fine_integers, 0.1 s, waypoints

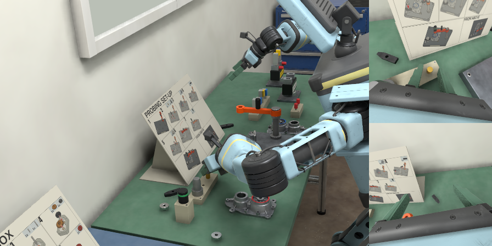R 552 -288 251, 73 10 -68, 13 -99 0, 110. L 514 183 59, 59 -42 -69, -58 -81 0, 36. Base. Camera 2 1559 902, 36 -84 -41, -93 -36 -8
55190,-28768,25104,-28261,-1899,-12368,11000,51366,18261,5886,25553,-8218,10942,3641,0,0,0

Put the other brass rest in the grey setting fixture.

55166,-28788,25136,-28222,-2079,-12337,11000,51776,17972,4791,25563,-8216,10961,3641,-10,41,7
